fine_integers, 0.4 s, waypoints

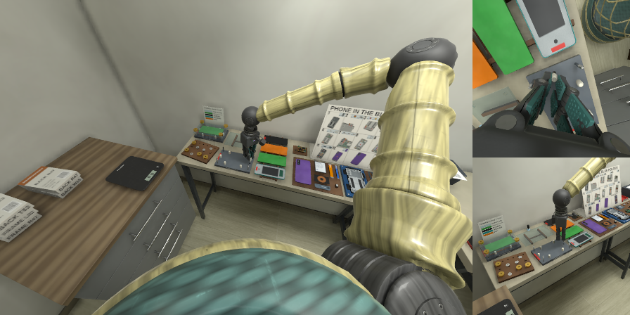R 669 -283 68, -1 0 -100, -27 96 0, 11. Base. Head -19 46. Camera 128 -27 664, 66 -23 -72, -33 -95 0
66882,-28295,6765,4209,-31079,9,1057,0,0,0,-3312,8025

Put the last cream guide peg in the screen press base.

66914,-28216,6149,4193,-31110,7,49,4,0,-2,-3288,8023
